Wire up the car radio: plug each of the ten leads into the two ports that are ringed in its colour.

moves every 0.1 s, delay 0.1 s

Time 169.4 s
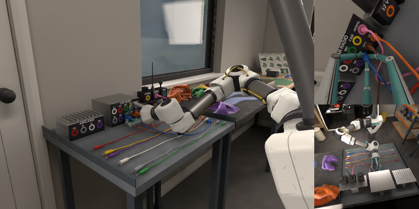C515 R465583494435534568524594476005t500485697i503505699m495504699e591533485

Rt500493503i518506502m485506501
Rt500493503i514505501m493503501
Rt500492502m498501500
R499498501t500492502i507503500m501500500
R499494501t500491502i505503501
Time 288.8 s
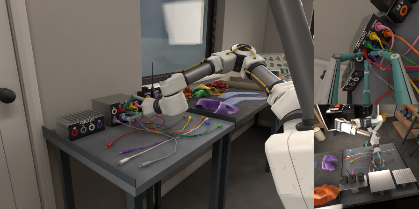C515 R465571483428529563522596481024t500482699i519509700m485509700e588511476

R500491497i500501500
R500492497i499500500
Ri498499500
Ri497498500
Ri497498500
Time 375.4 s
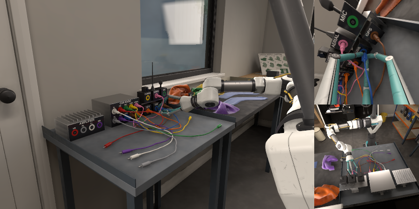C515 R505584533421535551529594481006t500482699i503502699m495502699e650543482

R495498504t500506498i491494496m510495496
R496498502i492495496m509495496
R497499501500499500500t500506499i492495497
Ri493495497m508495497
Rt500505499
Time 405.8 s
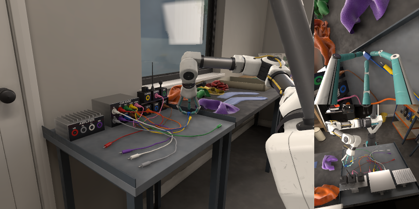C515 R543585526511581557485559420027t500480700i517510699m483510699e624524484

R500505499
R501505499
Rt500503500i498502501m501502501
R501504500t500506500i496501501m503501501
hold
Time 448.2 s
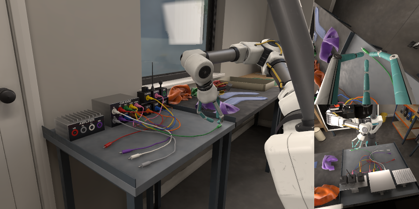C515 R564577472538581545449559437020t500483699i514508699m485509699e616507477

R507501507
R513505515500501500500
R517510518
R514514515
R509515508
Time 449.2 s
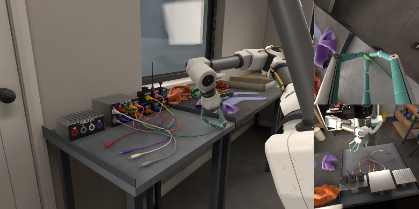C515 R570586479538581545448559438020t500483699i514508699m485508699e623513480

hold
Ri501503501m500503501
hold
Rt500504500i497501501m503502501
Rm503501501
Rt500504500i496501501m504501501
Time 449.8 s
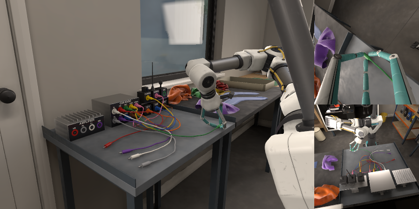C515 R570586478538581545448559438017t500484699i514505698m486505698e623513480

Rt500499500i496501501m504501501
Ri496500501m499503501
Rt500503499i497501499m503501499
hold
hold
hold
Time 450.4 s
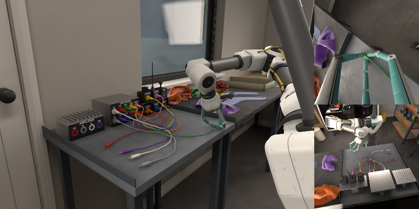C515 R570586478538581545448559438012t500486699i510503699m488504698e623513480

R502500507500498500500
R504500516500496500500
R507500529500492500500
R509500537500490500500
R509500541500488500500
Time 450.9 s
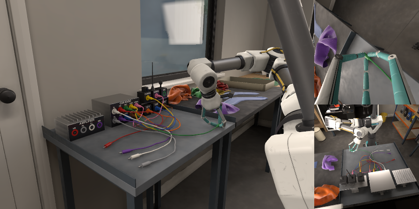C515 R571586483536581546451559436011t500487699i511504699m489504698e627515480

R509500540500489500500
R507500532500491500500
R506500523501493500500e521518501
R503500513e512515502
hold
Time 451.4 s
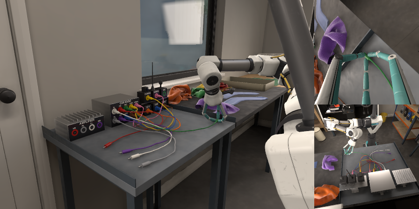C515 R574586499529581551462559429011t500487699i511504699m489505698e640524481

hold
R500500500500500500500
hold
R500497499
R499480499499503501500
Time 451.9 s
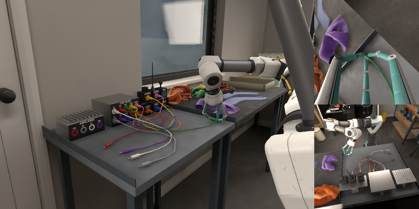C515 R574586500528581552462559429011t500487699i511504699m489505698e640524481

R499462500499507501500m503501500e497485496
R503458507498512502500m503500500e498480493
R508469514498515502500e501483493
R511495517497515502500
R510513515498512501500
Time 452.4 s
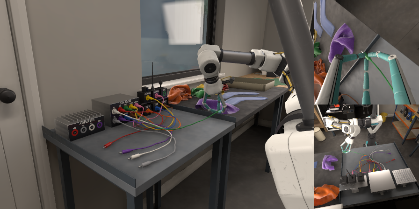C515 R575575503533583545451556433011t500489699i510505699m488506699e640518478

R507517508e501514505
Re501511504
hold
hold
R500500499
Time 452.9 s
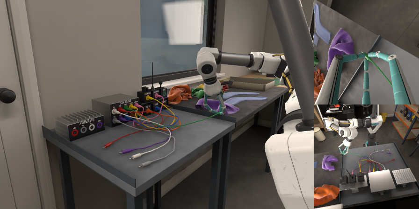C515 R578579506536584541445555437011t500489699i510505699m488505699e641521480

R500500499501500500500m503500499
R498503497505500495500i499500500m501500500e488493501
R496506494511500490500t500499500i501500500m499500500e475482500
R494509493516500486500t500498500i501501500m499501500e462474499
R494510493517500485500t500498500i502502500m498502500e456472497
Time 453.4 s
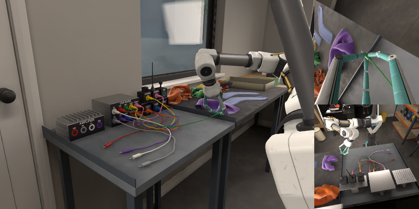C515 R577580506542577547449563441013t500486699i511505699m487505700e634516479

R496510494517500485500i502502500e451473495
R497509495516500486500e452476494
R498506497512500490500e465485496
Rt500505499e482493498
R501501499
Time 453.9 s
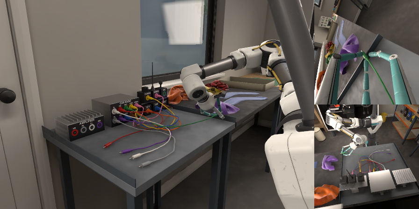C515 R577582505555555563464584459020t500481700i513507699m486507700e616507477

Rt500502500i499500501m503500500
Rt500501500i497499501m505499500
Rt500501500m505498500
Ri495497500m504498500
Ri495497500m504497500
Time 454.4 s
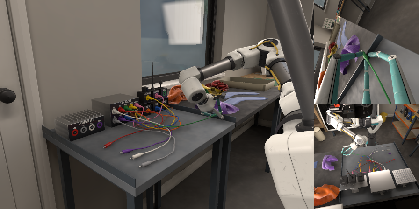C515 R577582505556554563464584459016t500480700i511506700m490506700e616506477

Ri495497500m504497500
Ri495497500m504497500
Rt500504499i497499499m502499499
Rt500509497i493496496m507496496
Rt500510497i492495496m508496496
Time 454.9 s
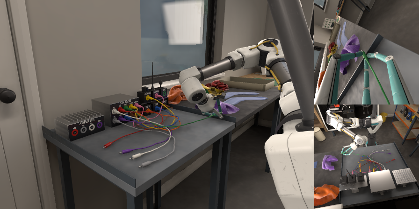C515 R577582505556554563464584459010t500480700i506503700m493503700e616506477

Ri493495496
R499499498501500499500i494495497m507496497
R499499498503500498500e491497499
R499496497504500496500e486492496
R499492497504500496500e487489494
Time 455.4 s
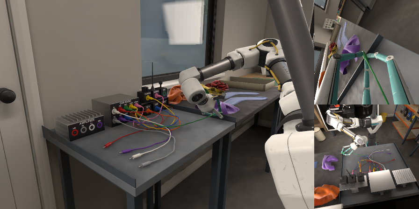C515 R577582505557552564466585461008t500481700i505503699m494503699e614505476

hold
hold
Rm507494497
hold
hold
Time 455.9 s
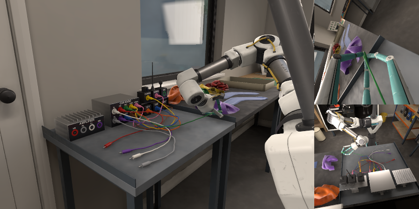C515 R577580505558549565468587463007t500482699i505503699m495503699e612503475

R497493500501492499500t500511497i489492495m511492495
R494487502502484499500t500514495i486490493m515490493e515500499
R490481504503478498500e523502500
R486479507503477499500t500514495i486490493e527508503
R482478510503477498500e528514506
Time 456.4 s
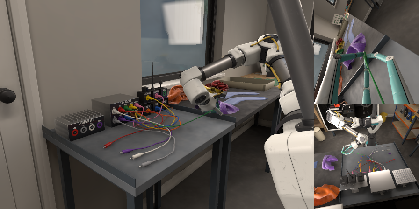C515 R574576507546546576476589460006t500483699i504503699m495503699e618503475

R479477512504477499500e530519508
R478478513504477499500e531525510
R476480515504477499500e532529510
R475482516504477499500e533533510
R474483517504477500500e535536509
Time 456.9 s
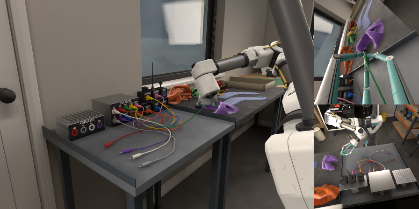C515 R562567514518542589492591459005t500483699i504503699m495503699e631512478

R474485517504477500500e536539508
R474487518504476500500e536543506
R473489519504476500500e535545504
R473490520504477501500e536543501
R473491520504477501500e534540498
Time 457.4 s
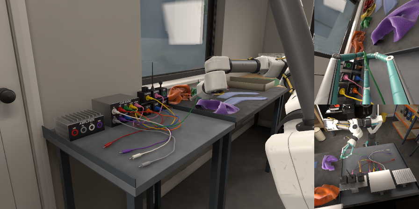C515 R548561523486538592506593463005t500483699i504503699m495503699e645529480

R473493520504477502500t500513496i486489493m515489492e532538496
R473495521504476502500
R473498521504476502500
R472500522503476502500
R472503521503476502500
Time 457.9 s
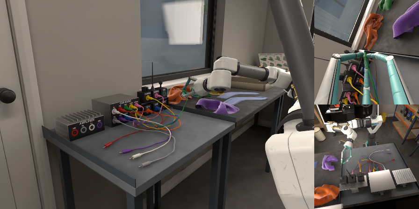C515 R536559531458533584515594471005t500483699i504503699m495503699e655540479

R475507521503476503500
R478511520503477503500
R482514517502482503500
R485515513501488502500
R490511507i484491493m516491493
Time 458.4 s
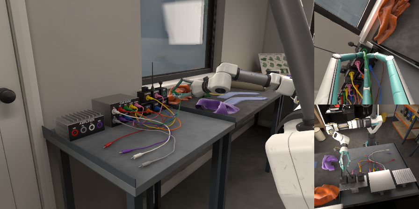C515 R523562540432528567521596481005t500483699i504503699m495503699e661547476

R495506502500497501500
hold
hold
hold
hold
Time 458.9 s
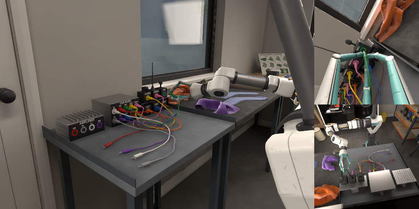C515 R521566541427527563520596482005t500483699i504503699m495503699e661547476

hold
R497501502501494501500
R494502505502490502500
R494502508502491502500
R493499507
R493498505
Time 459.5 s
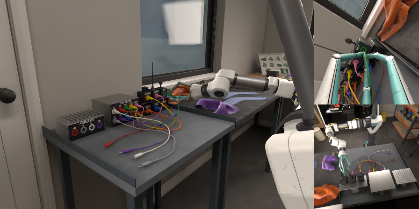C515 R518567543422525557520597485005t500483699i504503699m495503699e661548476

R494498503
R495499502
R496498501
R496498501
R496499502
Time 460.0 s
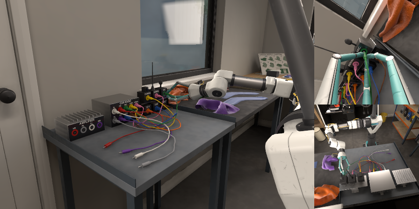C515 R516566545421525557520597486005t500484699i504503699m495503699e659548477

R496499502
hold
hold
hold
hold
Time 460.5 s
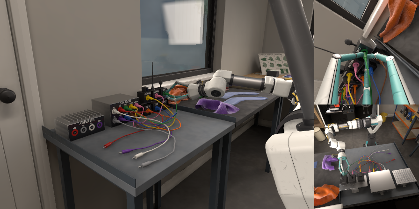C515 R515566546421525557520597486005t500484698i504504699m495504699e658547478

R497499501
R495499503
R495499503
hold
hold
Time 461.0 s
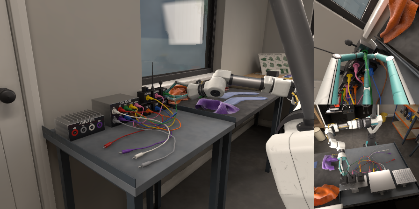C515 R515566546421524557520597486005t500485698i503504699m495504699e657547478

R495500503t500515496i482488491m519488491e494495503
R493501505t500520493i475484486m526484486e492493504
R492500506t500521492i474483485m527483485
R492501507
R492501506
hold
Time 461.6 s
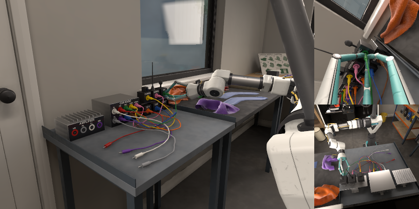C515 R513566548421524557520597486004t500487697i503505699m496505699e656545479

R495501502
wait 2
R497500500
R499500498
R501500498
R501499497
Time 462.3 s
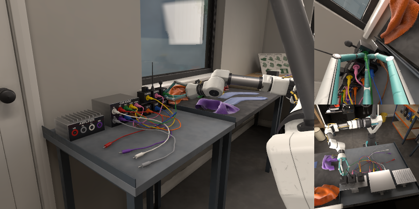C515 R514566548421524557520597486004t500487697i503505699m496505699e656545479

R501499497
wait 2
Rt500518494i477484487m523484487
Rt500510498i490492494m510492494
Rt500501501i506501499m495501499
Rt500498502i511504501m490504501
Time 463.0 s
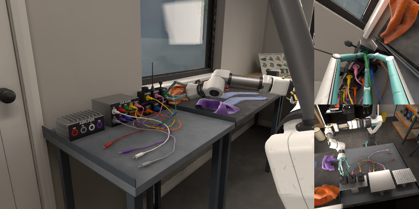C515 R514566547421524557520597486005t500485698i504504699m495505699e656546479

Rt500498502i512504501m489504501
hold
R499497498t500499501i502501500m498501500
R500493498i499500500
R500491498
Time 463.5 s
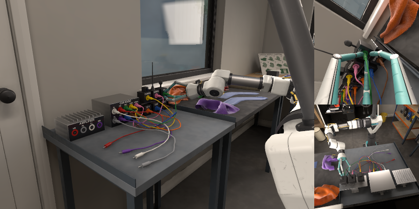C515 R514566547421525557520597486023t500482700i516509699m484509700e657546479

Rt500501499
hold
R500498498
hold
hold
R500489488
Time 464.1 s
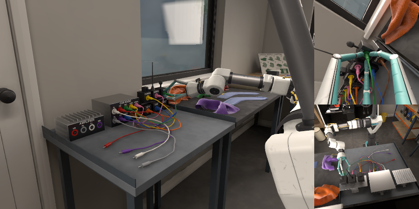C515 R514564547421525557520597486021t500483699i515508699m485509699e657545479

R499480477500499500500
R495477465499493498500
R489481458498487496500
R484488457497482493500
R481492458496479493500
